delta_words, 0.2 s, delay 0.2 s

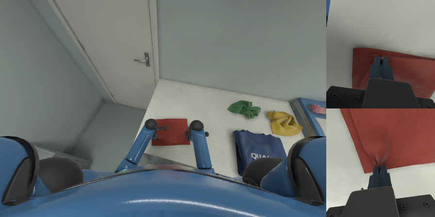R 197 816 256, 0 100 0, 0 0 100, 3. L -69 817 269, 0 100 1, 0 -1 100, 4. Base. Head 0 57. Camera 1652, 0 84 54, 100 0 0

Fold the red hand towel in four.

R right 1 down 3 near 8 tipaway 0 close 1 L left 3 down 3 near 7 tipaway 0 close 2 B500500500 E501500
